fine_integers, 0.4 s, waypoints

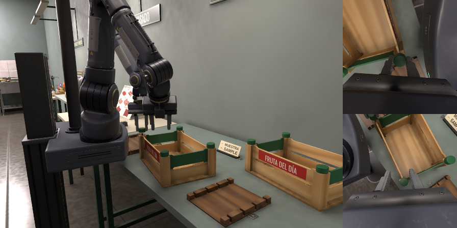R 255 -291 220, 17 47 -86, 94 -34 0, 46. L 250 -30 150, 0 0 -100, -94 35 0, 31. Base. Camera -15 -1089 433, 36 91 -20, 93 -37 -3
25471,-29137,21987,-22740,-15867,-6087,4555,25041,-2987,14977,17969,-25767,-34,3050,0,0,0

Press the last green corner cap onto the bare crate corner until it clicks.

25527,-29088,21940,-22761,-15924,-6159,4555,25041,-2987,13577,18023,-25674,-89,48,48,69,-6
